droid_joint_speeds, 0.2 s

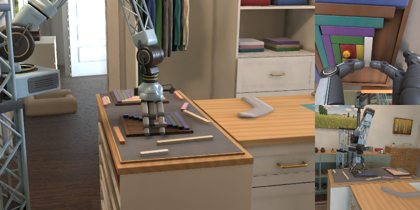R joints 27 40 -24 125 42 23 45, 405 -380 33, 0 1 -100, -66 -75 -1, 12, tips 0 -19 158, 30 105 171, 0 16 160, -30 105 171. Torso joints 598. Base. Camera -917 -1480 575, 75 60 -26, 63 -78 0

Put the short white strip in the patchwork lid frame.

[0.00, 0.00, 0.00, 0.00, 0.00, 0.00, 0.00, 1.00, 0.000, 0.000, 0.000, 0.000, 0.000, 0.000, 0.000, 0.000, 0.000, 0.000, 0.000, 0.000, 0.000, 0.000, 0.000, 0.00]
